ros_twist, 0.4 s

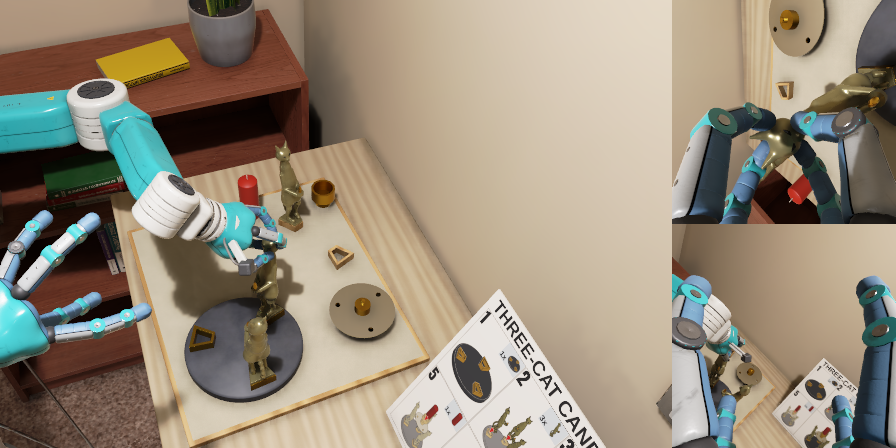R 404 -172 483, 74 67 -7, 63 -73 -25, 126, tips 0 -73 123, 72 0 123, 0 72 123, -72 0 123. L 601 66 204, 64 21 -74, -28 -83 -48, 19, tips 0 16 121, 18 0 121, 0 -17 121, -18 0 121. Base. Camera 555 -640 1024, 14 66 -74, 98 -18 2

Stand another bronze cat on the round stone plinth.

right_twist: {linear: {x: 0.000, y: 0.000, z: 0.000}, angular: {x: 0.00, y: 0.00, z: 0.00}}
right_gripper: {position: 0.126}
right_thumb: {thumb_x: 0.000, thumb_y: 0.000, thumb_z: 0.000}
right_index: {index_x: 0.000, index_y: 0.000, index_z: 0.000}
right_middle: {middle_x: 0.000, middle_y: 0.000, middle_z: 0.000}
right_ring: {ring_x: 0.000, ring_y: 0.000, ring_z: 0.000}
left_twist: {linear: {x: -0.002, y: 0.000, z: 0.001}, angular: {x: 0.00, y: 0.00, z: 0.00}}
left_gripper: {position: 0.030}
left_thumb: {thumb_x: 0.001, thumb_y: 0.026, thumb_z: 0.004}
left_index: {index_x: 0.027, index_y: 0.000, index_z: 0.004}
left_middle: {middle_x: 0.004, middle_y: -0.028, middle_z: 0.006}
left_ring: {ring_x: -0.033, ring_y: 0.000, ring_z: 0.009}
cmd_vel: {linear: {x: 0.000, y: 0.000}, angular: {z: 0.000}}
